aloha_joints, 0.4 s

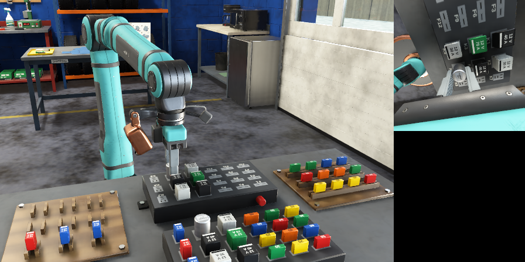R joints -16 -14 114 0 79 102, 495 126 59, 0 0 -100, 100 7 0, 28. Camera 1283 1 460, -91 22 -36, 23 97 0
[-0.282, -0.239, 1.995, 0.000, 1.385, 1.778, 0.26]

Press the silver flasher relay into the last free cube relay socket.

[-0.283, -0.239, 1.993, 0.000, 1.388, 1.788, 0.39]
